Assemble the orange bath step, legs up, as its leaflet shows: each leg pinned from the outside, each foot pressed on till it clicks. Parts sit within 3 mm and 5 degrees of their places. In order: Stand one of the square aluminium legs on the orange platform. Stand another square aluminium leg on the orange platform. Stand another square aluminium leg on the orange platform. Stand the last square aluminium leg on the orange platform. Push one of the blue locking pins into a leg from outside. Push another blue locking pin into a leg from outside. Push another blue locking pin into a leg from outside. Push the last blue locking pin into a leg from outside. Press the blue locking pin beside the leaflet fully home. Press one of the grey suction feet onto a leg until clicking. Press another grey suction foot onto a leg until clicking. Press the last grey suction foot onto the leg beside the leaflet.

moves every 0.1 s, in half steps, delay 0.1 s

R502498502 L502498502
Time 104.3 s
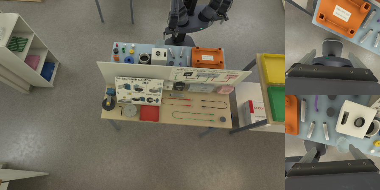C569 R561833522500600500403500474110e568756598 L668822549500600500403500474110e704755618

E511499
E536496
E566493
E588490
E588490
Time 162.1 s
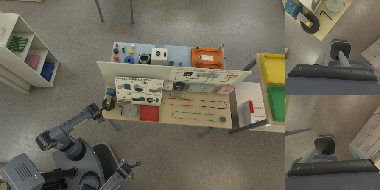C569 R471826234500600500552500414110e418755177 L417826324500600500552500414043e358752275

B505496501
B510492503
B515488504
B519485505
B523482506
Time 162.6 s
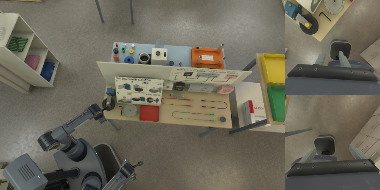C569 R477826234500600500553500415110e426755177 L422826324500600500553500415043e365752274

B528478507
B531475508
B535472509
B539469510
B543466511
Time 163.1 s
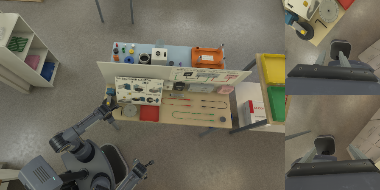C569 R499826235500600500555500417110e449755176 L441826323500600500555500417043e385752271

B545464512
B548462512
B551459513
B554458514
B556456515
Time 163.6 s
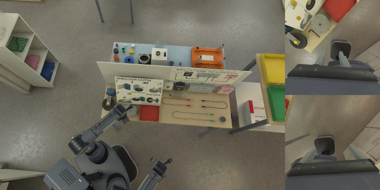C569 R528826238500600500559500419110e484755177 L466826323500600500559500419043e416752269

B556455514
B558454515
B559453515
B561452516
B561452516
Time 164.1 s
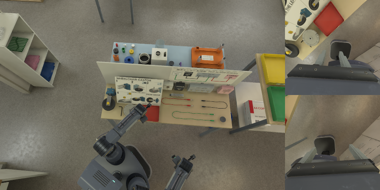C569 R565826243500600500563500422110e526755179 L499826325500600500563500422043e452752267

B561452516
B559453515
B559454515
B559454515
B559454515
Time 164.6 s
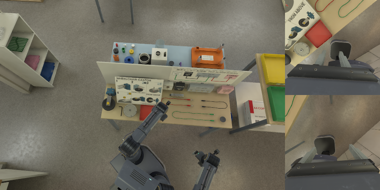C569 R604826250500600500567500426110e568755184 L533826328500600500567500426043e489752268

B557455515
B554457514
B551459513
B549461513
B547463512
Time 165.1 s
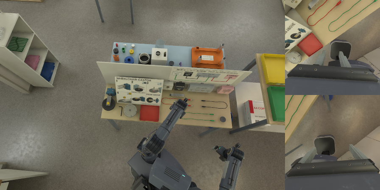C569 R642826259500600500571500430110e605755191 L567826333500600500571500430043e522752271

B544465511
B539468510
B536471510
B533474509
B529477508
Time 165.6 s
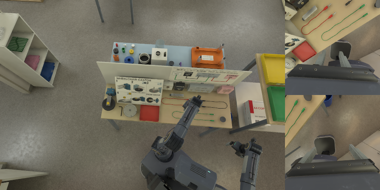C569 R667826267500600500574500433110e632755197 L589826338500600500574500433043e547752273

B525480506
B521483505
B516487504
B511491503
B507495502
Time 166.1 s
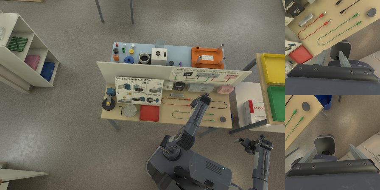C569 R679826271500600500575500434110e646755200 L600826340500600500575500434043e559752275

hold
hold
hold
hold
hold
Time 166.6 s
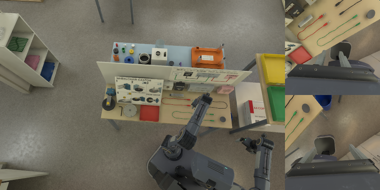C569 R679826271500600500575500434110e647755201 L600826341500600500575500434043e560752276

hold
L496496500501498497500
L496492504502492495500
L492484511503486492500
L488478517504478489500e474498502
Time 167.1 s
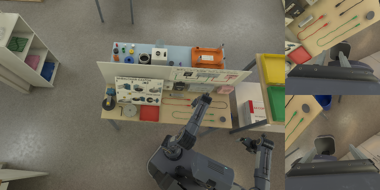C569 R679826271500600500575500434110e647755201 L600825341502600501578499437043e558752275

L485472523505472484500e460496505
L480470528504464480500e453496505
L474468533502458477500e449498510
L471472539498452474500e443500515
L465476547495446471500e437502522
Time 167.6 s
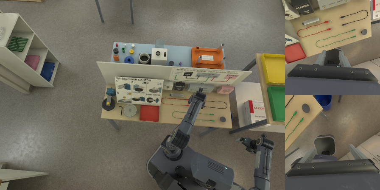C569 R679826271500600500575500434110e647755201 L594817350520598507593483468043e545751277

L462484550490444471500e438504529
L462496553486442471500e440508537
L463508556482438473500e442512545
L463524556476436474500e448516553
L468538556470436477500e458518559
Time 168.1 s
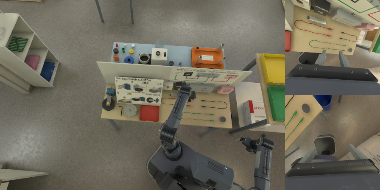C569 R679826271500600500575500434110e647755201 L585817364539591510588459524043e530754288

L471552555466436481500
L477564552464440487500
L480572546464442491500e488522566
L486580538465444497500e501522564
L491582531467448501500e511520562
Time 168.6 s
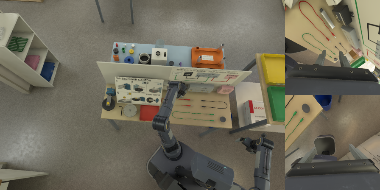C569 R679826271500600500575500434110e647755201 L579835378546589504556468577043e525760305

L489584528469450505500e516522559
L493578521474456506500e522520552
L494570514478462509500e524518544
L494564510480466510500e525514541
L495554507483470511500e526512534
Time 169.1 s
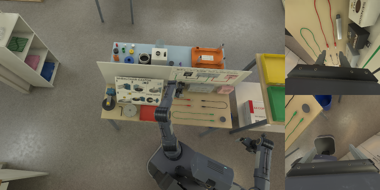C569 R679826271500600500575500434110e647755201 L578854383540592499525490596043e530765319

L496542504489476510500e523510524
L495532503493482508500e518510518
L496520500494488505500e513506512
L497510499
hold
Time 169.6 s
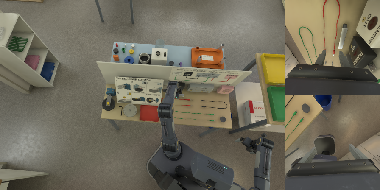C569 R679826271500600500575500434110e647755201 L577863385534594497508500600043e534767323

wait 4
L501498497
hold
hold
hold
L501522506500500500538
L503546514
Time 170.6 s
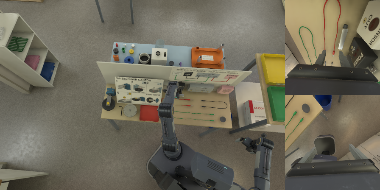C569 R679826271500600500575500434110e647755201 L577863384534594497508500600043e534767325

L501562520
L501562520
L500560518503500501500
L501558515
L500550509
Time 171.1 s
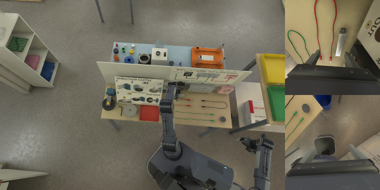C569 R679826271500600500575500434110e647755201 L577881390534594497508500600081e537775335

L500544504
L500536500
L499532498
L499518498
L499506498
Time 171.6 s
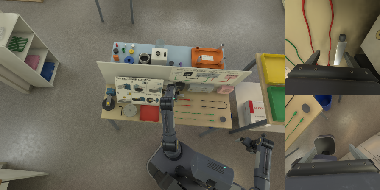C569 R679826271500600500575500434110e647755201 L577890391534594497508500600081e538780340

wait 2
L501498497500500500460
L501498497500500500460
L499498498500500500460
L499498498
L499498498500500500460
